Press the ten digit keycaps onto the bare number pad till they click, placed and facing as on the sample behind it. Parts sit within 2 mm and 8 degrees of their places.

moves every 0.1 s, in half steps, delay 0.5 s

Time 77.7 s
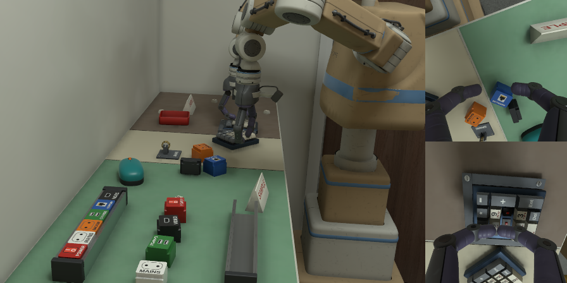C518 R524614654500600500600500495000t500492630i500508631e545519698 L525599556500600500465500406039t500529630i500473631e547508511

R502520502t500510495i500483490
Ri500483491
hold
hold
R504498501t500507497i500485493
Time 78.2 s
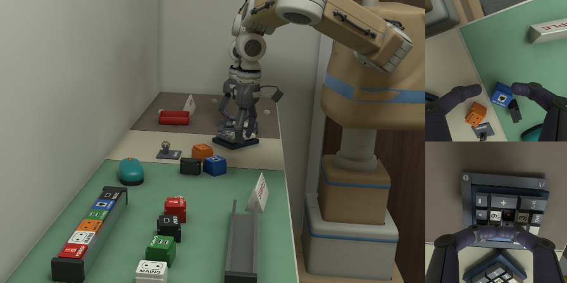C518 R524616654500600500600500495000t500494628i500506628e544520697 L525599556500600500465500406039t500529630i500473631e547508511

R504478503t500499500i500495498
R501454512500502500500t500490502i500508501
R499440528500504500500t500487502i500513501
R492450567500510500500
R483466605500516500500e528476577
R480482627500518500500i500503501e533488585
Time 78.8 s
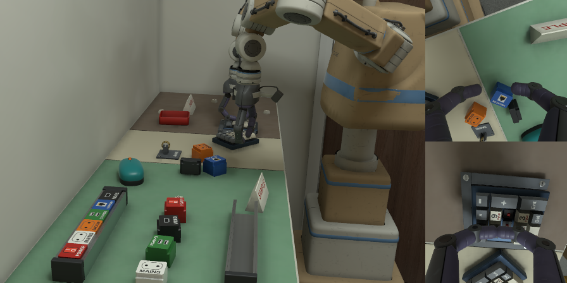C518 R524615654500600500600500495000t500494628i500506629e544520697 L525599556500600500465500406039t500529630i500473631e547509512

R479492636500520500500e534498582
R477496638500520500500
R476498634500520500500
R477498636502520500500
R479498636502520500500
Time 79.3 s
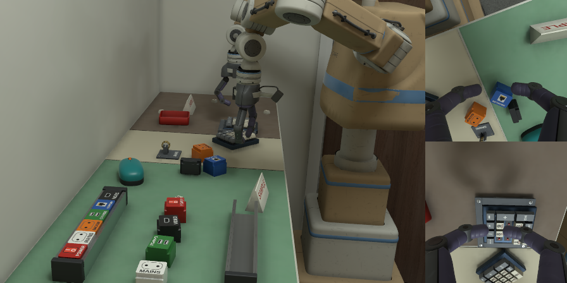C518 R521604671500600500599500487020t500481630i500518630e551512714 L525599556500600500465500406039t500529630i500473631e547509511

R477498638502520502500
R476502634502520502500
R477524626502518502500
R480546611502516502500
R487558572502512502500e477564493
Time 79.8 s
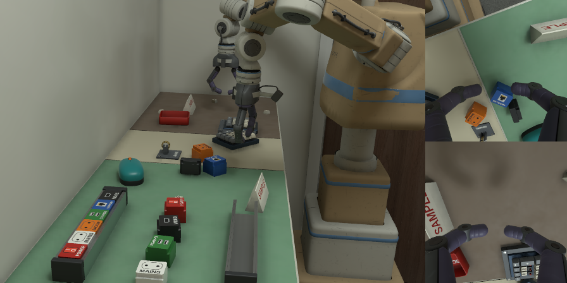C518 R514604704500600499595500470021t500481630i500518631e559514729 L525599556500600500465500406039t500529630i500473631e547508511

R494556535
R499536510
R500510500
hold
hold
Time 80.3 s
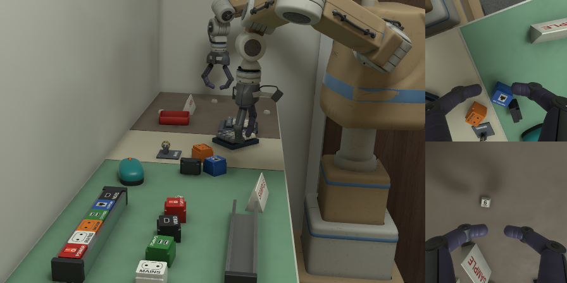C518 R508609739500600499589499454021t500481630i500518631e560521734 L525599557500600500465500406039t500529630i500473631e547508511

R504498498
R504500498500502500500
R502506498500510500500
R501514496500518500500
R501514496500514500500
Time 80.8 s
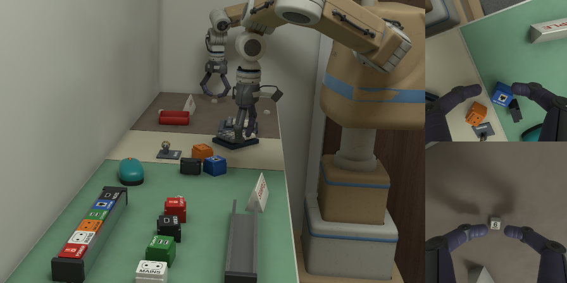C518 R507617744500600500588500452021t500481630i500518631e558528734 L525598557500600500465500406039t500529630i500473631e547508511

R501510496t500507500i500495500
R504504498
R504500498i500495500
Rt500503500i500495500
R504498498t500498499i500499499
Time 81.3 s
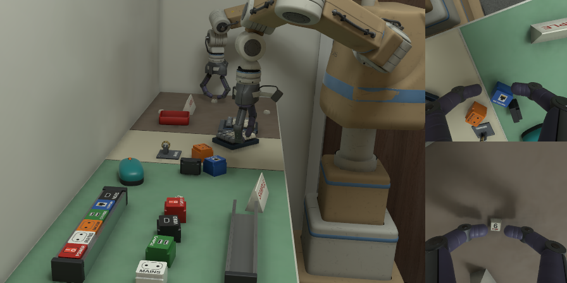C518 R507619743500600500584500446021t500481630i500518631e558530734 L525599557500600500465500406039t500529630i500473631e547508511

Rt500500498i500496498
Rt500502497i500494496
Rt500504497i500493496
hold
Rt500505498i500493497
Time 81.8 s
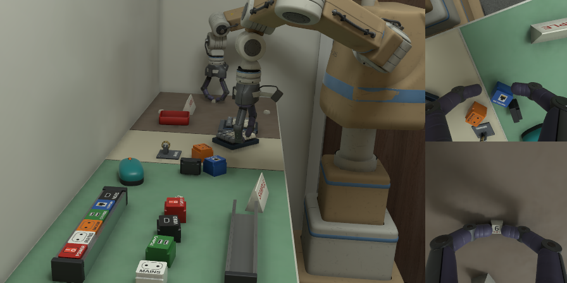C518 R507621743500600500583500444011t500487631i500514631e557531733 L525599557500600500465500406039t500529630i500473631e547508511

hold
R504494498
R507470489500494500500
R509440475500484500500
R519418441500458500500
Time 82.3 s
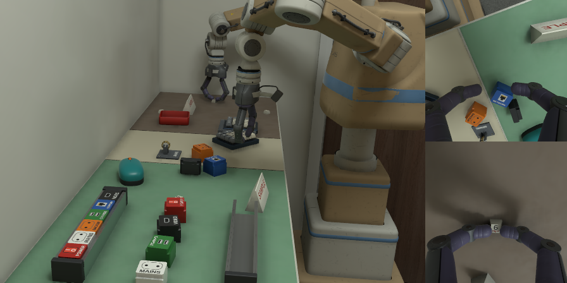C518 R507621743500600500583500444010t500486629i500513630e557531733 L525599556500600500465500406039t500529630i500473631e547508511

R529414406500434500500
R534444383500418498500
R536478371500408498500t500505498i500492496
R539494362500402498500e482474466
R539496362500404498500
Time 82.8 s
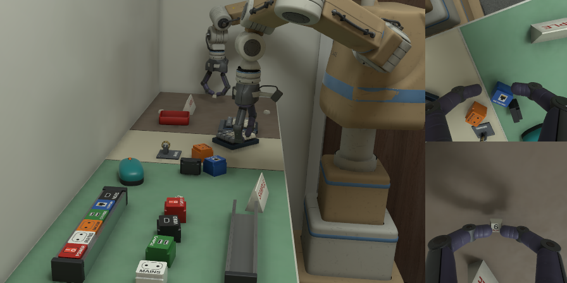C518 R508611737499600500591500458010t500486630i500513630e561523736 L525599557500600500465500406039t500529630i500473631e547508511

R539498362498402498500
R538498364498404498500
R539500360498402498500
R538502364498406498500
R535512377498412498500
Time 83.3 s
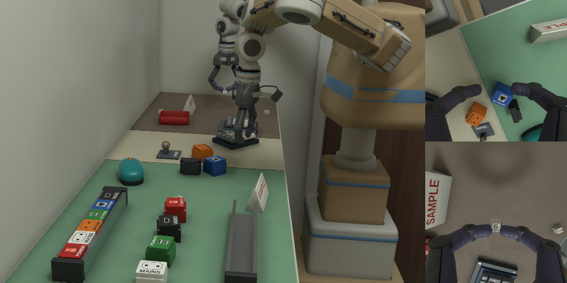C518 R516604707500600501595500530009t500486630i500513630e561515733 L525599556500600500465500406039t500529630i500473631e547508511

R531522395498426498500e472502417
R520528435498454500500
R510528470498478500500
R505518491498492500500
R502504502498498500500
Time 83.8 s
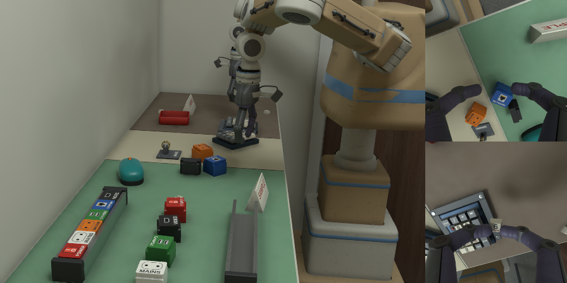C518 R527605668500600501530499596009t500486630i500513630e550511710 L525599556500600500465500406039t500529630i500473631e547508511

R502498502
hold
hold
R502504502500502500500
R500512502500504500500
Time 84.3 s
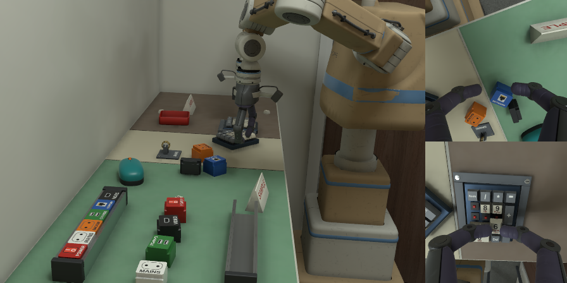C518 R529611658500600500507500600009t500486630i500513630e547513702 L525599556500600500465500406039t500529630i500473631e547508511

R500516502500504500500
R502514502
R504512501
R502508502
hold
hold
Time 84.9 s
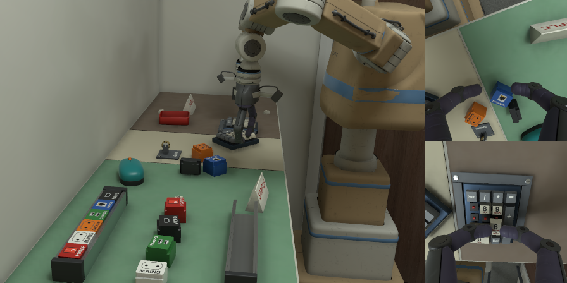C518 R529612658500600500508500600009t500486630i500513630e547514702 L525599556500600500465500406039t500529630i500473631e547508511

hold
hold
Rt500504498i500496499
Ri500497500
Rt500504499
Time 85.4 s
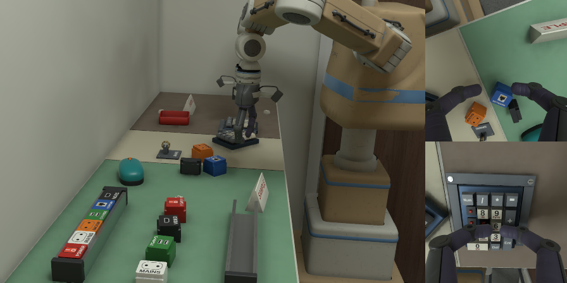C518 R529615658500600500509500600008t500487630i500512630e546516701 L525599556500600500465500406039t500529630i500473631e547508511

Rt500503499i500499500
R503496506t500499500i500505502
Rt500496501i500509503
R502494504t500495501i500510503
R500492504t500496501
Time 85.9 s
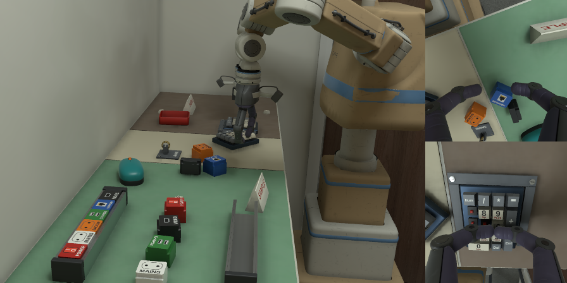C518 R529615658500600500509500600000t500490629i500504627e546516701 L525599556500600500465500406039t500529630i500473631e547508511

R498492502t500500501i500501501
R498494502t500507500i500496500
R502494502t500507500i500495500
R502496502t500506499i500495500
R502500502t500504500i500495500
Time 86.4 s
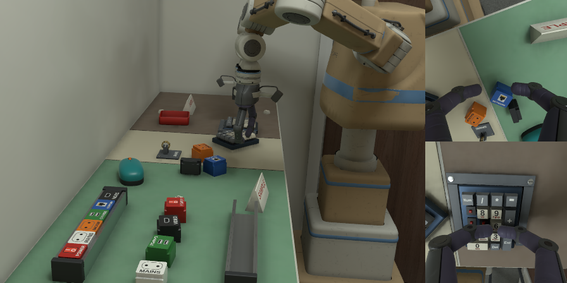C518 R529615658500600500509500600008t500487630i500511630e546516702 L525599556500600500465500406039t500529630i500473631e547508511

R502506502t500503500i500495500
R502510502t500500499i500498499
R502512502t500504497i500492495
R502516502i500491495
R502518500t500508496i500486493
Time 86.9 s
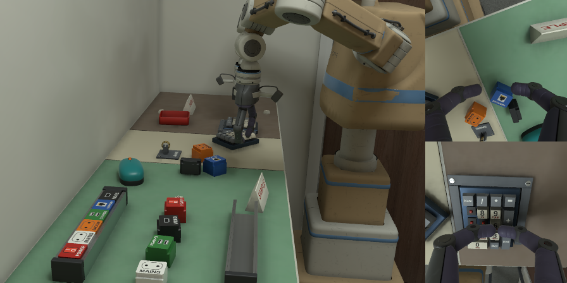C518 R528614659500600500509500600001t500492630i500509630e546515702 L525599556500600500465500406039t500529630i500473631e547508511

R504520501t500510495i500483491
hold
R502518502500500500500i500484492
hold
hold
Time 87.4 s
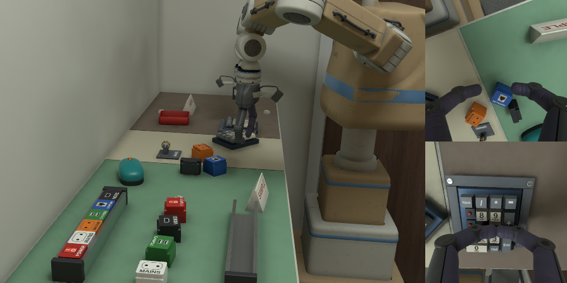C518 R528615659500600500509500600000t500494628i500507628e546517702 L525599556500600500465500406039t500529630i500473631e547508511

R502514504t500508497i500484493
R504496503t500506498i500487495
R504476503500502500500t500497501i500498500
R505454507500508500500t500489502i500510502
R512440515500518500500t500487502i500513502
R523448535500542500500
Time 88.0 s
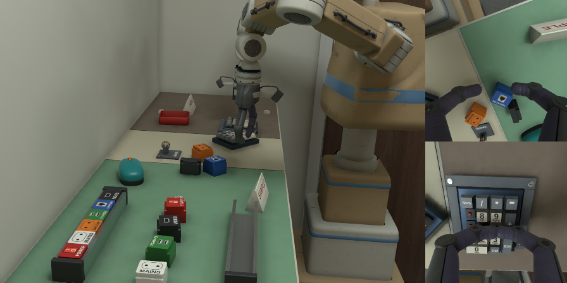C518 R528616659500600500509500600000t500495626i500506627e546517702 L525599556500600500465500406039t500529630i500473631e547509512

R533466554500568500500
R539484570500588500500e527496567
R544492577500598498500e533498574
R544496579500602498500
R544498579502602498500
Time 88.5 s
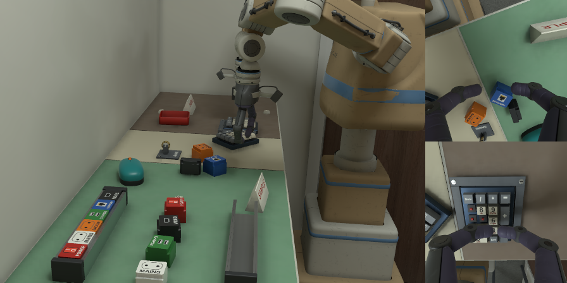C518 R529608660500600500515500599010t500486629i500512630e548512704 L525599556500600500465500406039t500529630i500473631e547508511

R546500579502602500500
R546500579502604500500
R544498577500602498500
R544502577500600498500e566514564
R541524569502590500500
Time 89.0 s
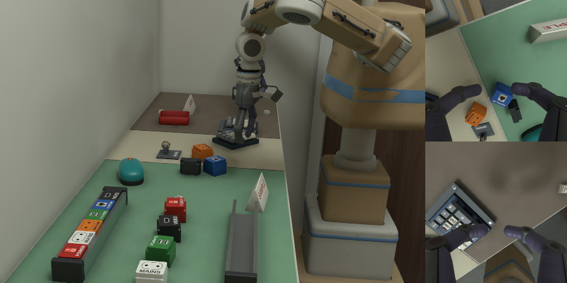C518 R539603678500600499581501558021t500481630i500518631e557510724 L525599556500600500465500406039t500529630i500473631e547508511

R533548558502578500500
R523560535502550498500
R512556517502524500500
R505534505
hold
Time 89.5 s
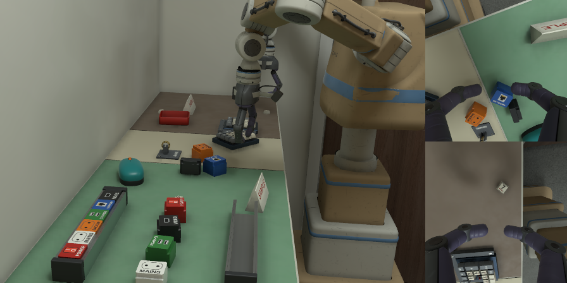C518 R550604699500600499595500469021t500481630i500518631e573515744 L525599556500600500465500406039t500529630i500473631e547508511

R502498498500500500500
hold
R502498500500502500500
R500506500500510500500
R500514500500518500500
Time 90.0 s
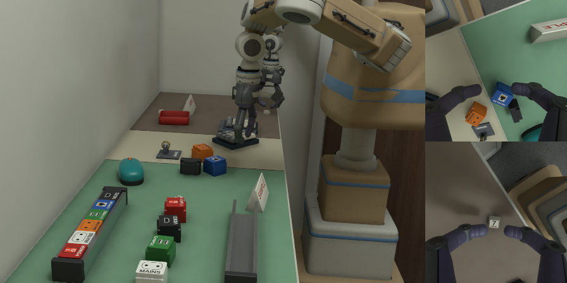C518 R555617708500600500574500433021t500481630i500518631e578524750 L525599557500600500465500406039t500529630i500473631e547509511

R500514500
R502510500500504500500t500506500i500495500
R502506500
Rt500506500i500495500
Rt500504500i500495500
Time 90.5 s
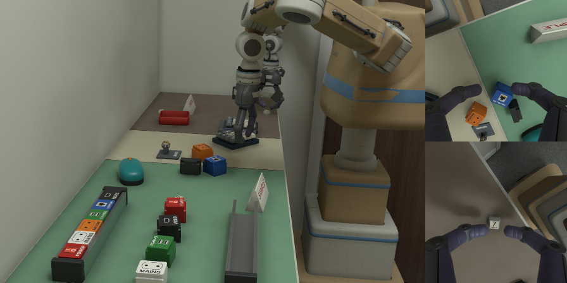C518 R555618708500600500572500431021t500481630i500518631e577525750 L525599556500600500465500406039t500529630i500473631e547508511

Rt500500499i500497500
Ri500496498
Rt500502497i500494496
Rt500504497i500492495
Ri500493496
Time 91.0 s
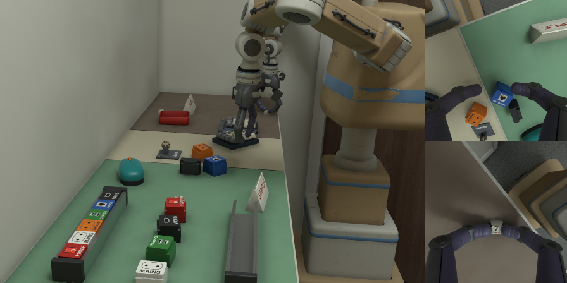C518 R555621709500600500568500427010t500487631i500514632e577527750 L525599556500600500465500406039t500529630i500473631e547508511

Rt500506497i500492496
hold
R502494498
R499470490500492502500
R491440479500478502500e492458487
R476418455500450500500e471438465
R463416430500422498500e453432447
R457446417500406498500
R455478411500400500500
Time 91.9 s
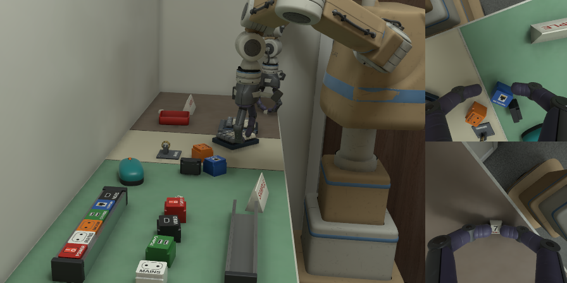C518 R555620708500600500568500427010t500486630i500513631e577527750 L525599557500600500465500406039t500529630i500473631e547508511

R452494409500398500500
R452496409498398500500
R452498409498396500500e449488412
R455498413498398502500
R453496413498398502500
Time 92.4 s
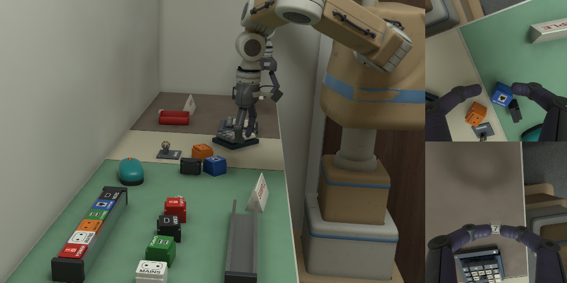C518 R546604693500600500598500480010t500486630i500513631e568513739 L525599556500600500465500406039t500529630i500473631e547508511

R455500413498400500500
R455510417498402502500
R461522428498414502500
R474528453498442502500
R487528477498468502500
